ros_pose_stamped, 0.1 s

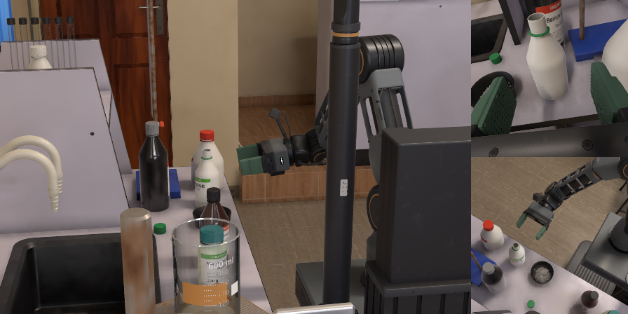R 412 278 110, 5 99 -16, 100 -5 1, 79. Camera -1371 528 721, 94 -12 -32, -13 -99 -1
pose: {position: {x: 0.4124, y: 0.2776, z: 0.1104}, orientation: {x: -0.548, y: -0.529, z: -0.472, w: 0.444}}
gripper: {position: 0.0787}

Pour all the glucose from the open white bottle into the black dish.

pose: {position: {x: 0.4142, y: 0.2459, z: 0.1280}, orientation: {x: -0.550, y: -0.527, z: -0.473, w: 0.443}}
gripper: {position: 0.0937}
